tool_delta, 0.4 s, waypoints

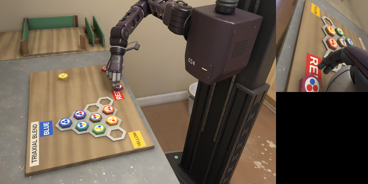R -58 576 892, 0 100 0, -14 0 -99, 53, tips 12 6 105, 20 72 106, 6 72 105, -9 34 55, -19 34 49. Base. Camera 632, 3 57 82, 100 -5 0

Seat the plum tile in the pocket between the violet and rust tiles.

R499501504500500500498t500503500i500498500m500497500r500500500l501499501 B501500500
